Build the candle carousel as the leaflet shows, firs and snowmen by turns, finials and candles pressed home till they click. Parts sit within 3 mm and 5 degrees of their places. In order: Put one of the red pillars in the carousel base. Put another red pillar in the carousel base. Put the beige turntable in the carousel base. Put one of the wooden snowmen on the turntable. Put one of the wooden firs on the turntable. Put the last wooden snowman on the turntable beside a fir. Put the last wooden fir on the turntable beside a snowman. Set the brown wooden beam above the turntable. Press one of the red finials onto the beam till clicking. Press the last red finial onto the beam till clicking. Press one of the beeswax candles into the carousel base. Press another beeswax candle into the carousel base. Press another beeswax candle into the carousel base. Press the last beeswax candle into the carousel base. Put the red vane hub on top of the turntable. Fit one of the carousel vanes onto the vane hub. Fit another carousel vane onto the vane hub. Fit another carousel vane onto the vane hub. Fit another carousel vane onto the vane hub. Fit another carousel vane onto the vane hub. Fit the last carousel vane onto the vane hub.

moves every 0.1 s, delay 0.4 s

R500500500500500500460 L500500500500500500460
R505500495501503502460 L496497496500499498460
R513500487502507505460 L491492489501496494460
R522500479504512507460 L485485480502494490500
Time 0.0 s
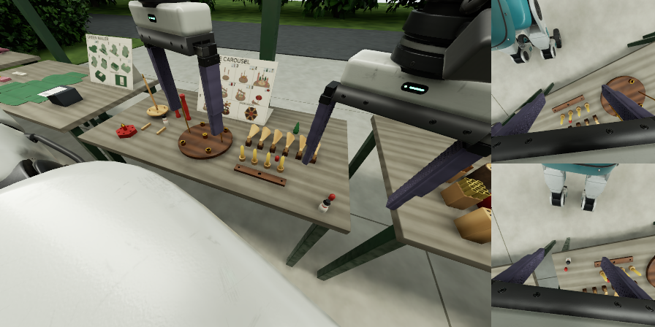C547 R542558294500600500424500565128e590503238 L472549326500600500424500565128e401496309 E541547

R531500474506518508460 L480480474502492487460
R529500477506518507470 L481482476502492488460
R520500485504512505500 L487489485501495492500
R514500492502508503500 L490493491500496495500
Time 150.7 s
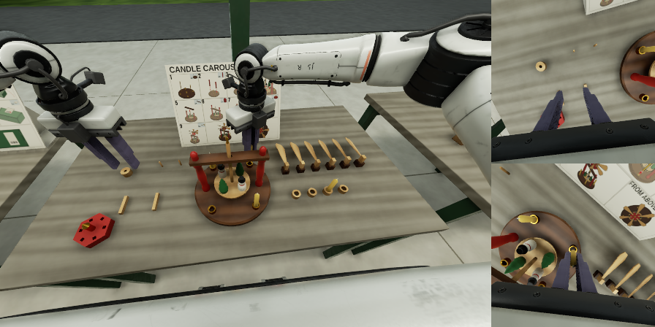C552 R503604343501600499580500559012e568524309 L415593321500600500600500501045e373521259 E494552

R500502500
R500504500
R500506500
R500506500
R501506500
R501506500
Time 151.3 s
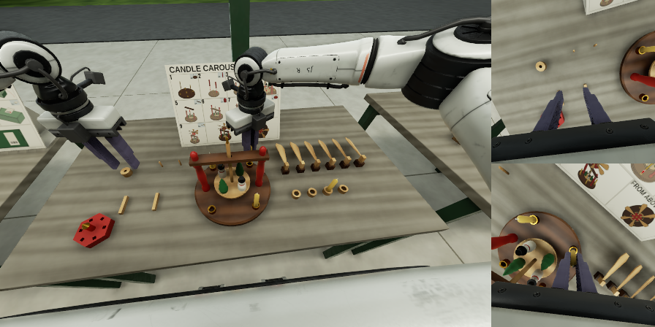C552 R503605343500600499581500559012e568524309 L415593321500600500600500501045e373521259 E494552

R500506500
R500505500
R500505501
R500506501
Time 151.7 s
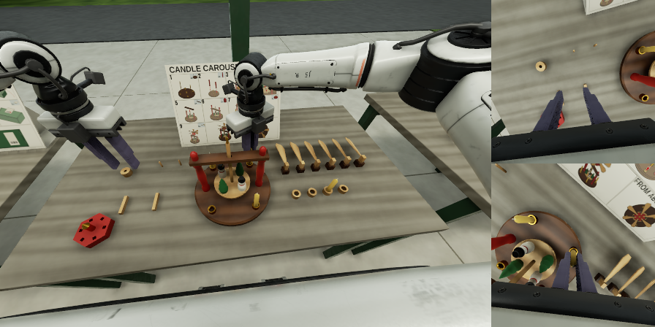C552 R503607343500600499580500559012e568525309 L415593321500600500600500501045e373521259 E494552

R500506500
R500506500
R500508500
R500511500
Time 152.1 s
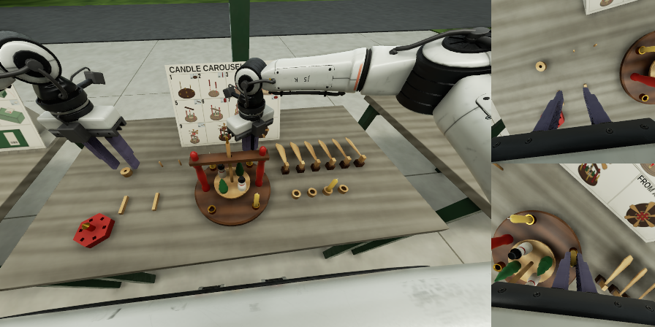C552 R503610343500600499581500559012e568527309 L415593321500600500600500501045e373521259 E494552

R500513499
R500515500
R500516500
R500501501
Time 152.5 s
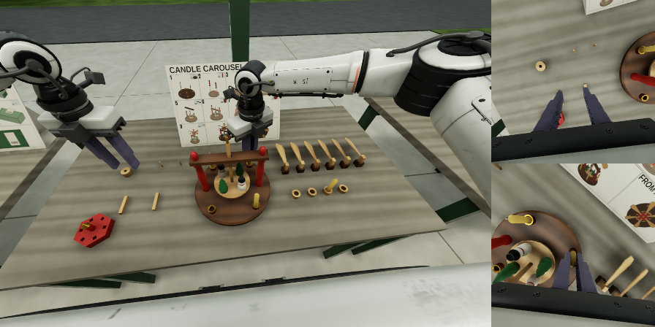C552 R503611343500600500581500559012e567527310 L415593321500600500600500501045e373521259 E494552

hold
hold
hold
hold
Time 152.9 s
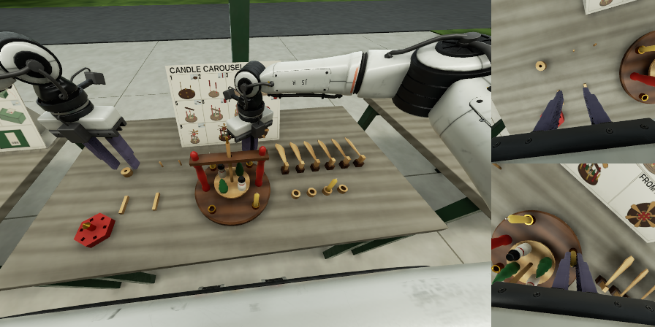C552 R503611343501600499581500559012e567528310 L415593321500600500600500501045e373521259 E494552

hold
R500500500
hold
hold
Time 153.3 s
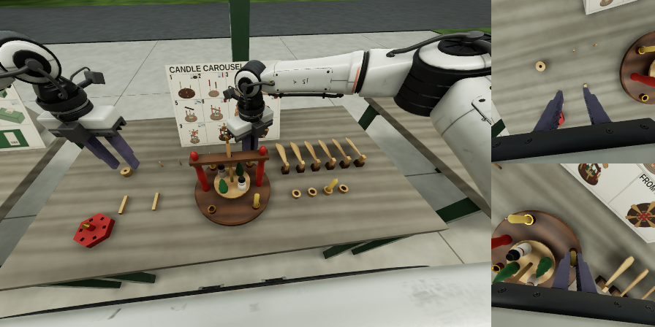C552 R503611343500600499581500559012e567527310 L415593321500600500600500501045e373521259 E494552

hold
R500500500500500500512
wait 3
R500499500
R500489500
R500477500
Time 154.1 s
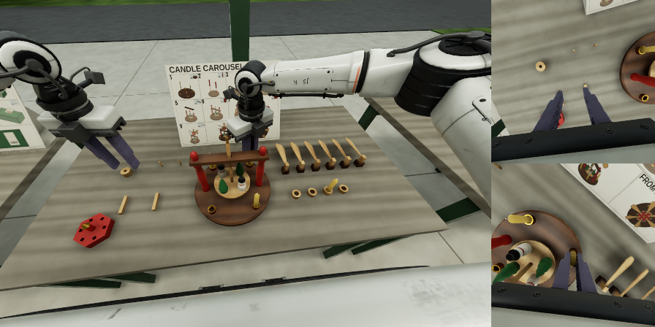C552 R503611343500600499581500559016e568527309 L415593321500600500600500501045e373521259 E494552

R500471500
R502471500500500500511
R512477501
R525484503
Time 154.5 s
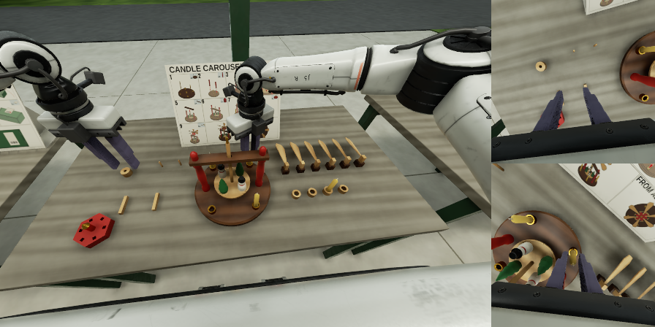C552 R503607343500600499581500559024e568526309 L415593321500600500600500501045e373521259 E494552

R539490503
R550493501
R555496497
R556499492
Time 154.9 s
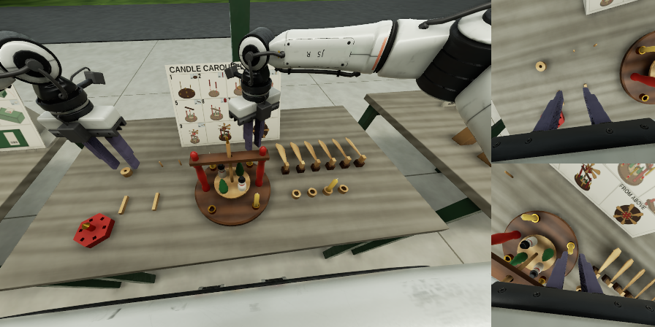C552 R507596343500600500581500559024e571521308 L415593321500600500600500501045e374521259 E494552

R555502486499500500500e546500476
R553503481
R551504476
R548506472
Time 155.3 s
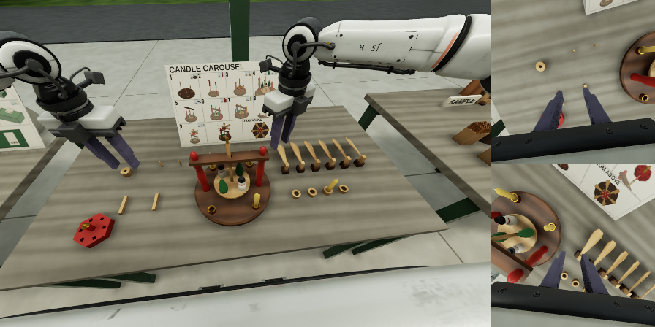C552 R529593343500600500581500559035e589519303 L415593321500600500600500501045e373521259 E494552

R544509468
R539512466499500500500
R529513472
R519514481
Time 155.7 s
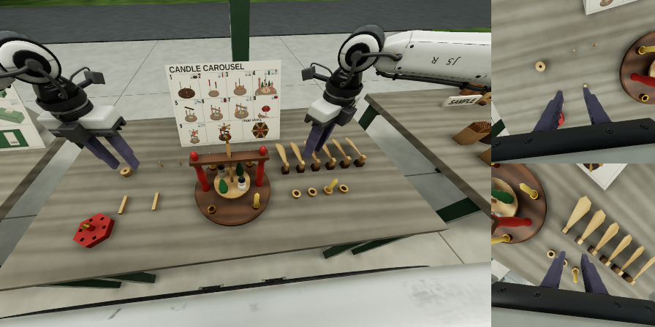C552 R552595333499600500581501559035e610521290 L415593321500600500600500501045e373521259 E494552

R509510490
hold
R500500500500500500500
hold
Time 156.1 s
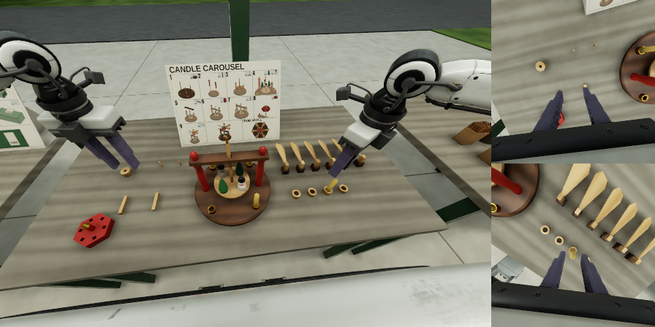C552 R567600320499600499580501559035e625526274 L415593321500600500600500501045e373521259 E494552

R500501501
R499508501
R498517500501500499500
R499525500
R499529500e498503504
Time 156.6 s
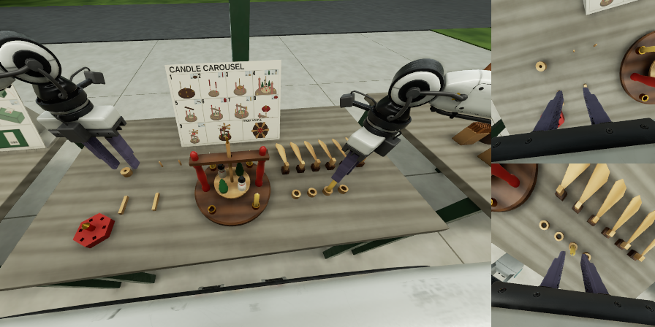C552 R569602319499600499580501559035e627528271 L415593321500600500600500501045e373521259 E494552

R500524500
R500515500500500500465
R500509499
R500504500
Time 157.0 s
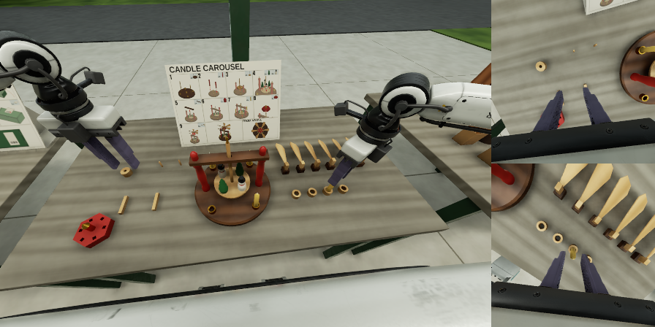C552 R568609319500600500580500559035e626530272 L415593321500600500600500501045e373521259 E494552

hold
hold
hold
hold
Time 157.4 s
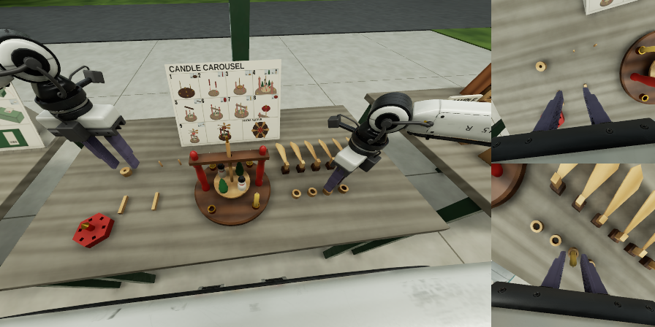C552 R568616319500600500580500559023e625530273 L415592321500600500600500501045e373521259 E494552

R500490500
R499478500
R493472499
R485471497
R471470494
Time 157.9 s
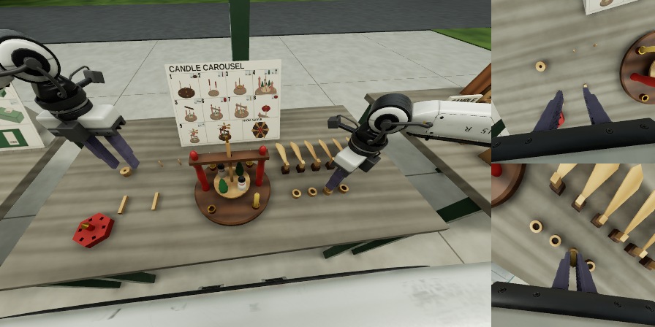C552 R568616319500600500580500559012e625530273 L415593321500600500600500501045e373521259 E494552

R458471491
R450474490e473480530
R447478489e468479531
R446482489e464481530
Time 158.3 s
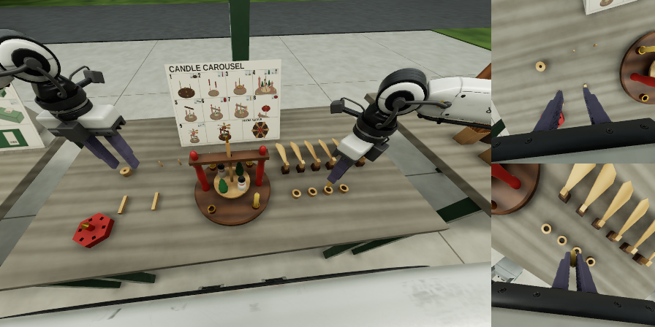C552 R563603318500600500581500559012e625527274 L415592321500600500600500501045e373521259 E494552

R446484489e461482528
R445486489
R445489489
R444492489
